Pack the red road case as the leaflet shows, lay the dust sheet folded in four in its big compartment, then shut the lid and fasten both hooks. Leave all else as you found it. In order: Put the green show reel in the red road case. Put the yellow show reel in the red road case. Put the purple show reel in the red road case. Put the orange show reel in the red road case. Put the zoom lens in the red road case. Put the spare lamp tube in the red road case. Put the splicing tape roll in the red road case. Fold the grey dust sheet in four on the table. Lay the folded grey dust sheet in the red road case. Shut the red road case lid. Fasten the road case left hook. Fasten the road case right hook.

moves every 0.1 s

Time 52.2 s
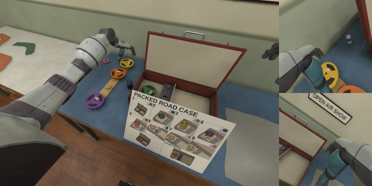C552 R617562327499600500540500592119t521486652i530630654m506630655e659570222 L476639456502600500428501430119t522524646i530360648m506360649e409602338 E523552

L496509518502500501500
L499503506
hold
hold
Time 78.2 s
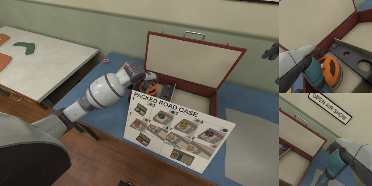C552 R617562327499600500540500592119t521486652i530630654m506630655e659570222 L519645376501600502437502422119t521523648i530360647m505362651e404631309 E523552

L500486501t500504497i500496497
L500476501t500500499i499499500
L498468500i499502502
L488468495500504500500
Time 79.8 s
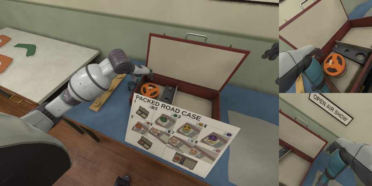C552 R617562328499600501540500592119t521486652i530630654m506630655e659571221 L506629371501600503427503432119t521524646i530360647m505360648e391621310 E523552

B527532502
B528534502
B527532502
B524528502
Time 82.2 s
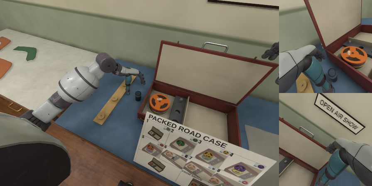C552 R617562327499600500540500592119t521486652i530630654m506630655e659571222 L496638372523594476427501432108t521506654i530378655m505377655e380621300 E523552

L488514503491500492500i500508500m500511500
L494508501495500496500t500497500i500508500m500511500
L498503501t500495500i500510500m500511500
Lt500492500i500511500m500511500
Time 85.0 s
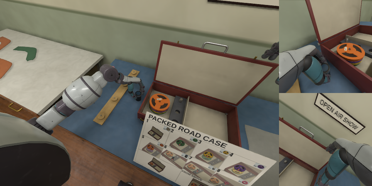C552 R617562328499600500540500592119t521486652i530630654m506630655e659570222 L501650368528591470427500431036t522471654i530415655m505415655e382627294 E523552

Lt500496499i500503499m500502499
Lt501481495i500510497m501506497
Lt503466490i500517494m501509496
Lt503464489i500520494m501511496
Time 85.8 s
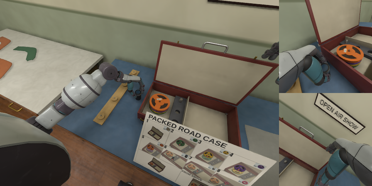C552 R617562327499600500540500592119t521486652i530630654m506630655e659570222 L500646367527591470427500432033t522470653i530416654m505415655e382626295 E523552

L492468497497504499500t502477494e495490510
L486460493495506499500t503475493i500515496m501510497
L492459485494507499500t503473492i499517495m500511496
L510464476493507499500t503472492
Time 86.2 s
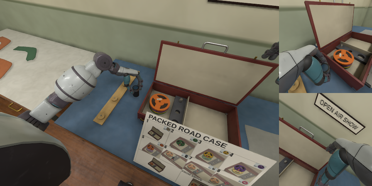C552 R617562328499600500540500592119t521486652i530630654m506630655e659571222 L497631363526589462422497438033t522469653i530417654m506415655e379621299 E523552

L529475468493507498500i499517495
L542485468494507498500
L548492468495507499500
L549496469495506499500
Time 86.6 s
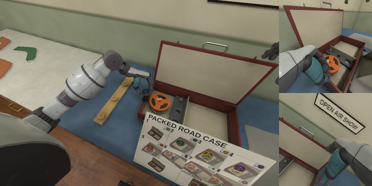C552 R617562328499600500540500592119t521486652i530630654m506630655e658570222 L514625349523585453416493446033t522469653i530417654m505415655e388623306 E523552

L548499468496505499500e539518509
L548502468497504499500
L548506467498504499500
L547510467499504498500
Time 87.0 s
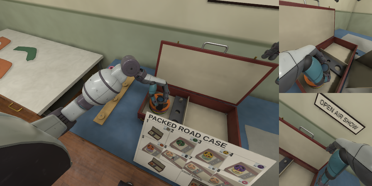C552 R617562328499600500540500592119t521486652i530630654m506630655e659570222 L533627336521583448413492452033t522469653i530417654m505415655e404630309 E523552

L545515468499503498500
L543518468499503499500
L537521472499503499500
L529522478499503499500
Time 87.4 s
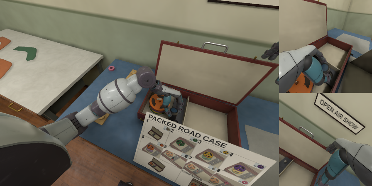C552 R617562328499600500540500592119t521486652i530630654m506630655e658570222 L550635323519582446410492456033t522469653i530416654m505415655e417637307 E523552

L518518486
L508509494
hold
hold
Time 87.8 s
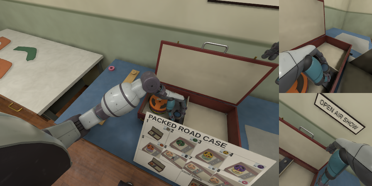C552 R617562328499600500540500592119t521486652i530630654m506630655e659571222 L553638321519582445410493457033t522469653i530417654m505415655e421640305 E523552

hold
L502505499500500499500
L503509498
L502510499500500499500
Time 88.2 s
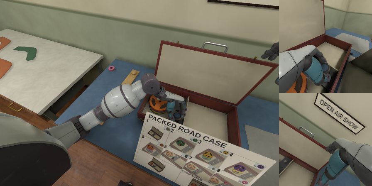C552 R617562328499600500540500592119t521486652i530630654m506630655e658571222 L554641320520581445410493457033t522469653i530417654m505415655e420640303 E523552

L501506501
L500506501
L500505501
L500505499502500500500
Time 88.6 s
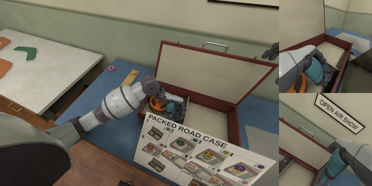C552 R617562328499600500540500592119t521486652i530630654m506630655e659571222 L554643321520581446410494457033t522469653i530417654m505415655e420641302 E523552

L500503498504500500500
L500502497504500500500
hold
hold
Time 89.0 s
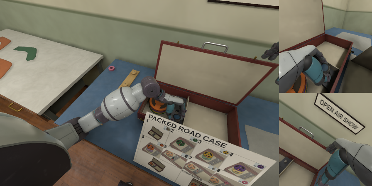C552 R617562328499600500540500592119t521486652i530630654m506630655e659571222 L554644320520584449410496457033t522469653i530417654m505415655e419641301 E523552

hold
L500503498503500501500t501486497i500509498m501505498
L501506496507500501500t500501500i500501500m500501500
L501506495508500501500i500499500m500499500
L500505496507500501500
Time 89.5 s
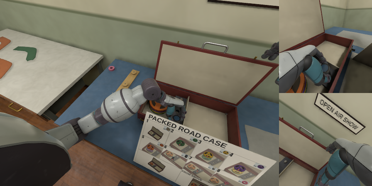C552 R617562328499600500540500592119t521486652i530630654m506630655e659571222 L554646319519587455410498457037t522472653i530416655m505415655e419641301 E523552

L500503497505500501500t500499500i500499500m500499500
L500502499502499500500t500500499i500499500m500499500
Lt500504500i500495500m500494500
L500499501t500505500i500493500m500493500
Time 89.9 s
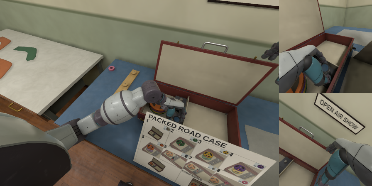C552 R617562328499600500540500592119t521486652i530630654m506630655e659571222 L554647319519589459410499456040t522473653i530413655m505412655e418642300 E523552

L500493501i500495500m500495500e504501501
L500485500t500501500m501499500
L501474500i500497500
L500465502501501500500i500499500
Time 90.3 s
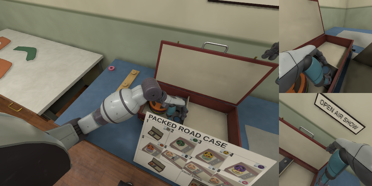C552 R617562327499600500540500592119t521486652i530630654m506630655e659570222 L554641319520589459410499456048t522476653i530408654m506408655e420641301 E523552

L498458512503505501500
L495454524505510501500
L493455536507512500500
L491459542507511500500
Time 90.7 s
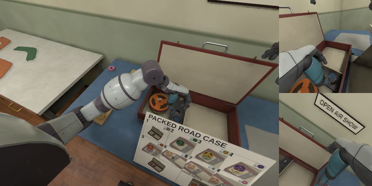C552 R617562328499600500540500592119t521486652i530630654m506630655e658570222 L552624327515592464406502466048t522476653i530408654m506408655e424633316 E523552

L491461544506510500500
L492460544506510500500
L494459542505510500500
L496458541505509500500
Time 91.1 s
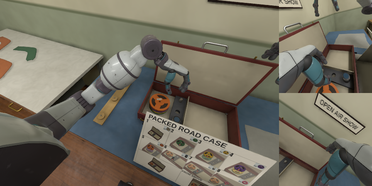C552 R617562327499600500540500592119t521486652i530630654m506630655e659570222 L549608345510595470402504480048t522476653i530408654m506408655e427620330 E523552

L498456540506509500500
L499456539506508500500e520468529
L499455537505508500500e521467527
L500454536505508500500
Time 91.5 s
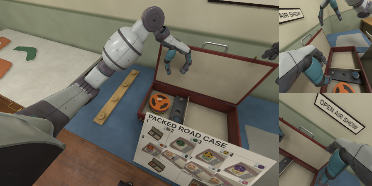C552 R617562327499600500540500592119t521486652i530630654m506630655e659570222 L548590361507597476400506492048t522476653i530408654m506408655e435607342 E523552

L500452536505507500500
L501454536505507501500
L502457539505506501500
L503462543505506500500
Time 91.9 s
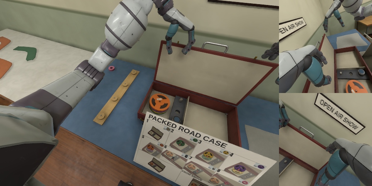C552 R617562327499600500540500592119t521486652i530630654m506630655e659570222 L549571376505598482400505503048t522476653i530408654m506408655e443591352 E523552

L504474547504506500500
L506488550504506500500
L507510548505505500500
L508529543505504501500
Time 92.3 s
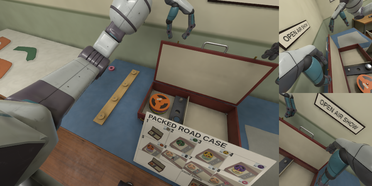C552 R617562328499600500540500592119t521486652i530630654m506630655e658570222 L551565396504599486401505512048t522476653i530408654m506408655e451579357 E523552

L508545534505504501500
L507551527505504500500
L505556520504504500500
L504558516504504501500
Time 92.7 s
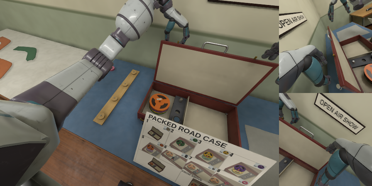C552 R617562327499600500540500592119t521486652i530630654m506630655e658570222 L554584408502600491402504518048t522476653i530408654m506408655e455582355 E523552

L504559513504503501500
L503560510504503501500
L502559508503503500500
L502559506503504500500
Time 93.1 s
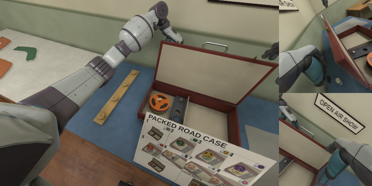C552 R617562327499600500540500592119t521486652i530630654m506630655e658570222 L555608413501600495403502523048t522476653i530408654m506408655e456590352 E523552

L501560504503503500500
L501557502503503500500
L500549501503503500500
L500538500
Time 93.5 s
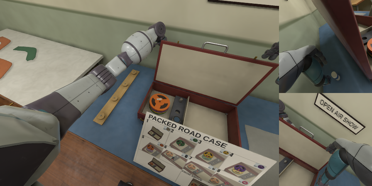C552 R617562327499600500540500592119t521486652i530630654m506630655e659570222 L555631415500600498404501528048t522476653i530408654m506408655e456598348 E523552

L500521500
L500508500501500500500
hold
hold
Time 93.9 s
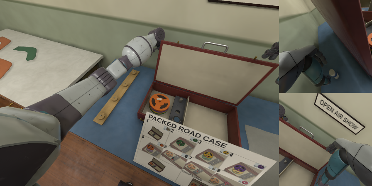C552 R617562327499600500540500592119t521486652i530630654m506630655e659570222 L556637415500600500404500528048t522476653i530408654m506408655e456600347 E523552

L498513496e494505498
L497526492
L496534493
L499527497
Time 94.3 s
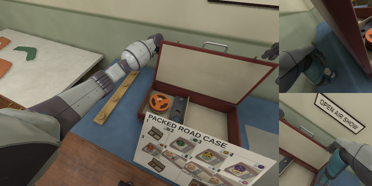C552 R617562327499600500540500592119t521486652i530630654m506630655e659570222 L554645413500600500404500528048t522476653i530408654m506408655e454604345 E523552

L500517499
hold
hold
hold
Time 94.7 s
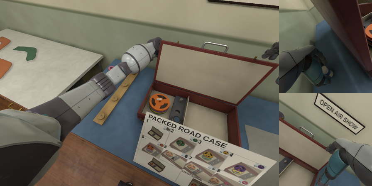C552 R617561327499600500540500592119t521486652i530630654m506630655e658570222 L554649412500600500404500528048t522476653i530408654m506408655e454605344 E523552

Lt500499500i500501500m500502500
Lt500495500i500505500m500506499
Lt500492500i500508500m500509500
Lt499489500i500510500m500511500
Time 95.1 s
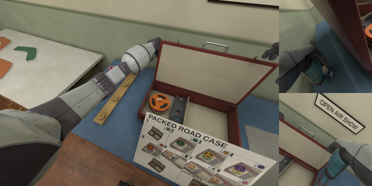C552 R617562327499600500540500592119t521486652i530630654m506630655e659570222 L554649412500600500404500528036t522470653i530414654m506415655e454605344 E523552

Lt499490500i500511500m500511500
Lt500490500i500511500m500511500
Lt500491500i500505500m500505500
Lt500501500i500501500m500500499
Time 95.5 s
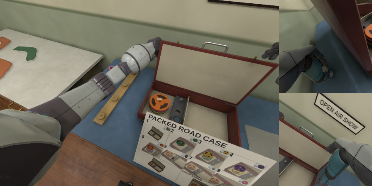C552 R617561327499600500540500592119t521486652i530630654m506630655e659570222 L554649412500600500404500528020t521463654i530422655m506424655e455605344 E523552

Lt501488496i500507497m500503498
Lt503476491i500516494m500508496
L500499500t504467487i500521492m500511496
L500494500i499521491m500511495
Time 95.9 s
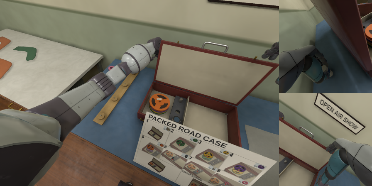C552 R617562327499600500540500592119t521486652i530630654m506630655e658570222 L554649412500600500404500528016t521460652i531423654m506425654e454605344 E523552

L500488500t504468487i499523491m501512495
L499479500500499500500
L497472500
L492460500499498500500
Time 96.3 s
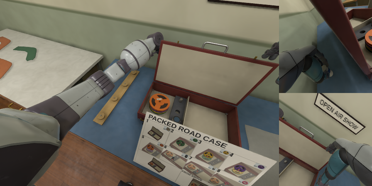C552 R617561327499600500540500592119t521486652i530630654m506630655e658570222 L554640412500600500404500527015t521460652i532424654m506425654e453603345 E523552

L487452499498497500500
L478450499498496499500
L469454498498496499500
L457464497497495499500
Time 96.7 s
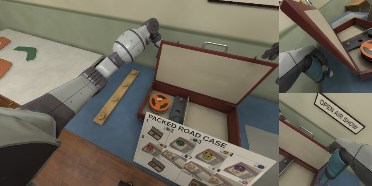C552 R617562327499600500540500592119t521486652i530630654m506630655e658570222 L544620412501600498402502522015t521460652i532424654m506425654e445600347 E523552

L450472496497495499500e456497497
L444484495497495499500
L443489493497496499500
L445489487497495500500
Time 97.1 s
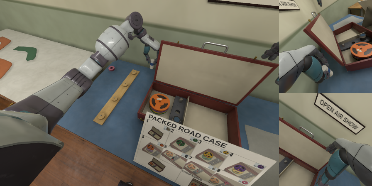C552 R617562328499600500540500592119t521486652i530630654m506630655e659571222 L522613409503600495401504515015t521460652i532424654m506425654e426600345 E523552

L453481480497495500500t505469488i497523491
L470471473497495499500
L490465469496495499500
L509462467496495499500
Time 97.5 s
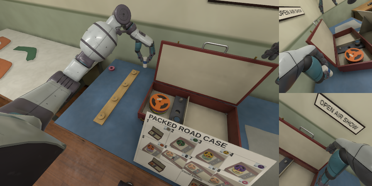C552 R617562328499600500540500592119t521486652i530630654m506630655e659571222 L512601398505600492400506507016t521460652i530423654m506425654e412600341 E523552

L522463467497495500500
L531465467497495500500
L535468467497495499500t505470489
L537475465497495499500
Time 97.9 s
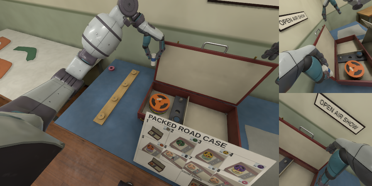C552 R617562328499600500540500592119t521486652i530630654m506630655e659571222 L524587384506599489400506499016t522460652i530423654m506426654e416599343 E523552

L539482463497495499500
L539491461498496499500i499522492m501510496
L539502459498496498500
L536514459498496498500
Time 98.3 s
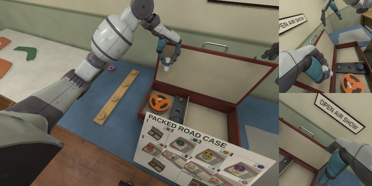C552 R617562328499600500540500592119t521486652i530630654m506630655e658570222 L540585368508599487401507492016t522461653i530423654m506426654e425601344 E523552

L532524460498496499500t504471489
L528533463498496499500
L524540466498496499500t504472490i499521492
L522544468498497498500
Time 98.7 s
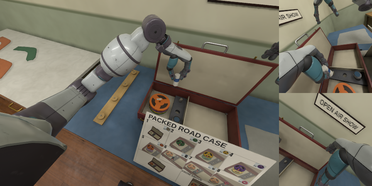C552 R617562328499600500540500592119t521486652i530630654m506630655e658570222 L551599353510598485401508487016t522461653i530423654m506426654e429610339 E523552

L520546470499497499500m500509496
L518549473499497499500
L516550476
L513553480499499499500
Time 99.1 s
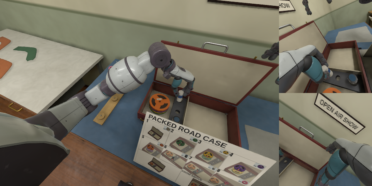C552 R617562328499600500540500592119t521486652i530630654m506630655e658570222 L558619342511598484402508483016t522461653i530423654m505426654e430622329 E523552

L510552485500498499500
L506547489
L504536493
L502520497
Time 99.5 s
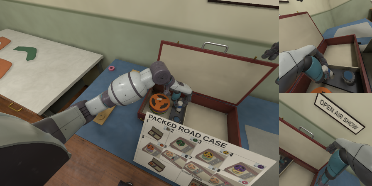C552 R617562328499600500540500592119t521486652i530630654m506630655e659571222 L561637338512598484402509482016t522461653i530423654m505426654e427630320 E523552

L501508499t503473490
hold
hold
L500506500499500499500
